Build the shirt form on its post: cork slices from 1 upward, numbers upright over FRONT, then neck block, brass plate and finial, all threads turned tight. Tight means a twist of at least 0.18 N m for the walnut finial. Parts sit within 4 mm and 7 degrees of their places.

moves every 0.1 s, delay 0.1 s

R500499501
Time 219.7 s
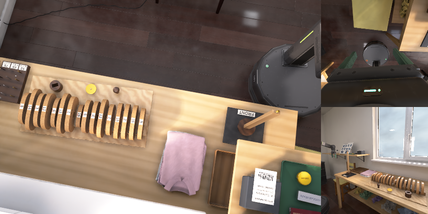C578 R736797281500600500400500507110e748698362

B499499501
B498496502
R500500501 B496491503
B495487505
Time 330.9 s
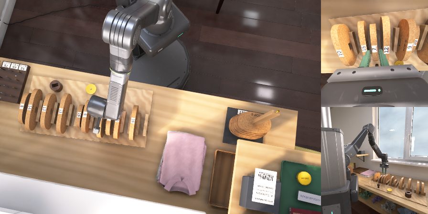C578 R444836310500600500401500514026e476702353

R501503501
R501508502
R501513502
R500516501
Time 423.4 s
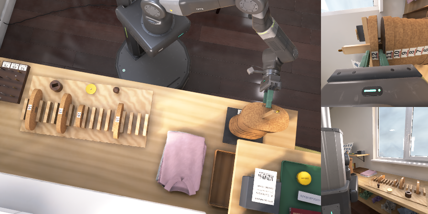C578 R616793311480500402500600500026e582713391

R501500517
R501500521501500501500
R491499523502499504500
R479499522503497507500
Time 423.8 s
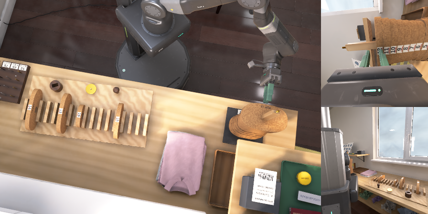C578 R617793318480501402499600501026e583712395

R470499516505494510500
R465499508506493513500
R464500502508492514500
R465501500509491514500
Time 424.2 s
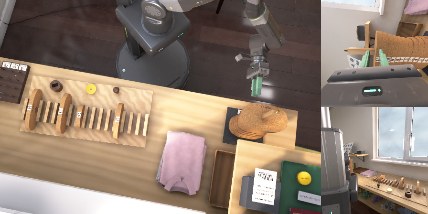C578 R604793324489505401482598507026e577704398

R463502499509491514500
R459503498510491513500
R455503497510492513500
R452503496511493513500
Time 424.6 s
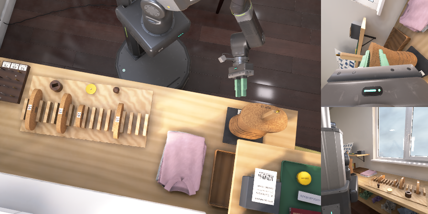C578 R588794323500519402460590517026e566694397

R449504495511493513500
R446504495511494512500
R444504495512495511500
R444504495511496510500
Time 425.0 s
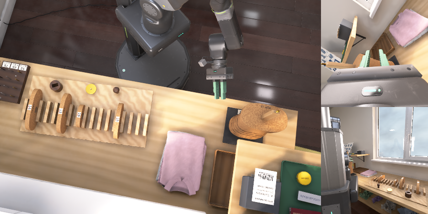C578 R565796321505535406442577526026e550685395

R444505495511498509500
R445506495511499508500
R445505495510499507500
R444506495509500507500
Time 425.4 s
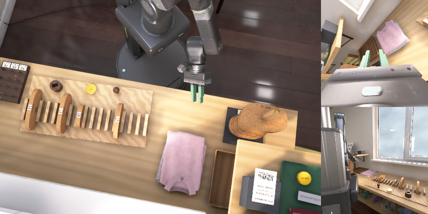C578 R541799318503550414432564535026e533679393

R444506495509500506500
R445506496510501505500
R445506496509501505500
R445507496509501505500
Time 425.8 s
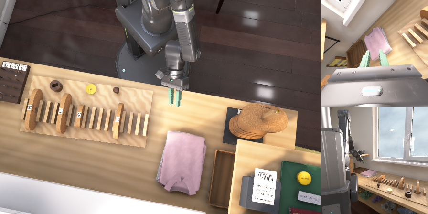C578 R517801316499562422427553543026e519676392

R445508496509501505500
R445507496509501504500
R445508497509500504500
R445508497509499504500
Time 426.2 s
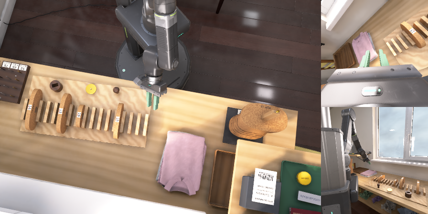C578 R494804314494572431424542550026e507675389

R445509498509499504500
R445510499509498503500
R445511499510497503500
R444511500510496503500
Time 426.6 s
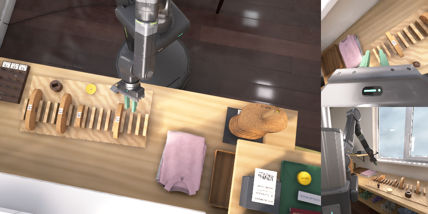C578 R470808313493581441420531552026e496677385

R445511501510496503500
R446510501509495503500
R447510501510494503500
R447510502510493503500
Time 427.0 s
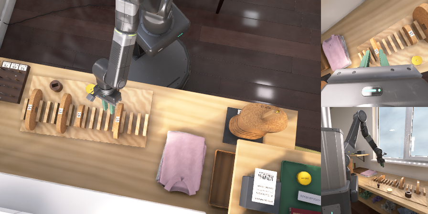C578 R446813312494588453415520549026e484681379

R448511502510492502500
R448511503511491502500
R448512504511490502500
R448513504511490502500
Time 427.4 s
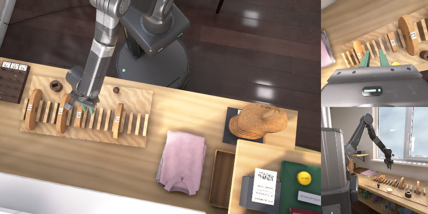C578 R423818313497595467409511540026e470689373

R448514505512489502500
R449514506513488502500
R452515507514488501500
R456516508514488501500
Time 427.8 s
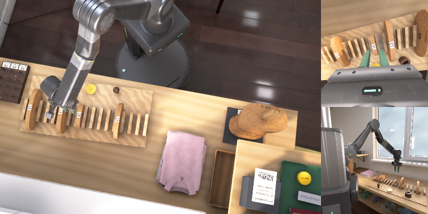C578 R400824316499599485403503525026e456700366

R464518507511491501500
R474519505507495500500
R487517504504498500500
R496514502
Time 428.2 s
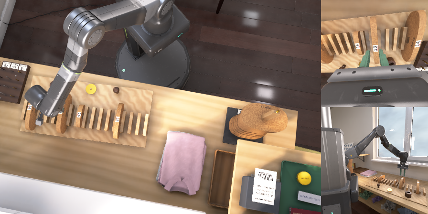C578 R386832318501600500401501514026e445714360

R501507500
R501502500
hold
hold
hold
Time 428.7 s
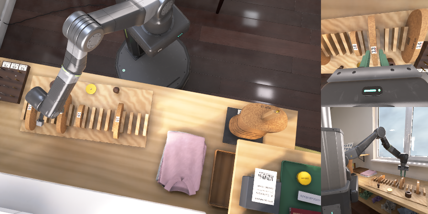C578 R385835318500600501401500513026e443717359

hold
R503499500
hold
hold
R501500501
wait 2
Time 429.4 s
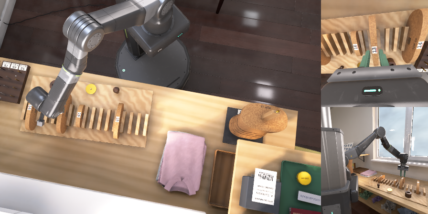C578 R386835318500600500401500513026e443716359

R501503501
R501508501
R501515501
R500519501
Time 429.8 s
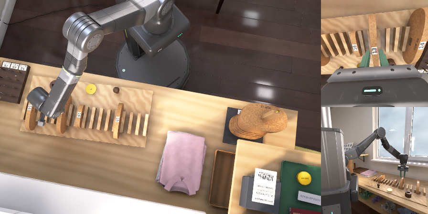C578 R386838318500600500401500513026e443717359

R501519501
R501515500
R501508500
hold
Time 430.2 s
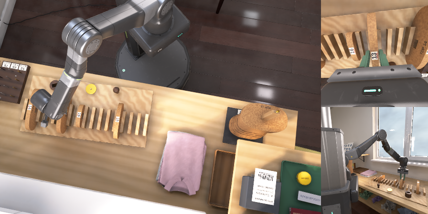C578 R386846318500600501401500513026e441722356

hold
R501500501500500500474
hold
hold
hold
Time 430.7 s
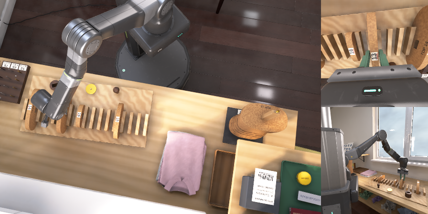C578 R386846319500600501401500513020e441723356

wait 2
R501493500
R501485500
R502472500
R505462500499500500500
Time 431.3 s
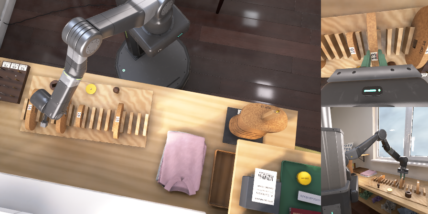C578 R386843318500600500401500513020e442721357

R519460496495501501500
R535464492491503501500
R544467490489505501500
R546470490487507500500
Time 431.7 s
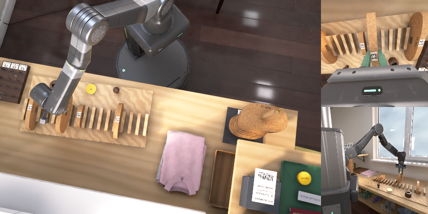C578 R394827316499600493401500515020e450707362

R547472490487507500500
R547472490487506500500
R548472490487505500500
R548473491487505500500
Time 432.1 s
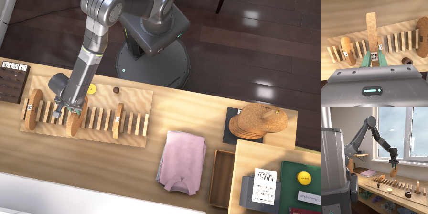C578 R414815312497597474403503525020e465692371

R548473492487505499500
R548473492487505499500
R548472492487505499500
R548473492486504498500
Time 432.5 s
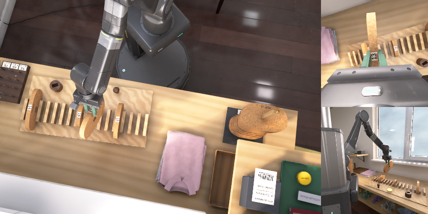C578 R434804308494590456405509531020e479682381

R548473493486503498500
R549473494486503498500
R550473494486503497500
R549473494486503496500
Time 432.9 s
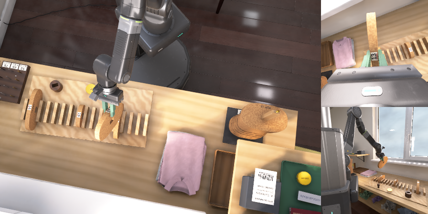C578 R455792305493579439408518534020e491675392

R550473494486502495500
R551473495486501495500
R551473496486501494500
R552473496486501493500
